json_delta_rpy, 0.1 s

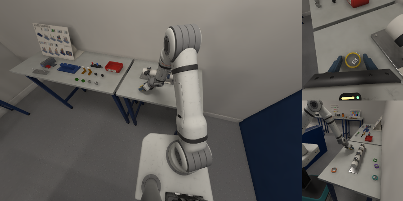R 569 284 23, 34 61 -71, 87 -49 0, 65. Camera -6 156 679, 55 5 -83, 9 -100 0

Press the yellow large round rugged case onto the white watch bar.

{"arm": {"position": {"x": -0.4, "y": -0.4, "z": -1.8}, "grip": 0.33}}
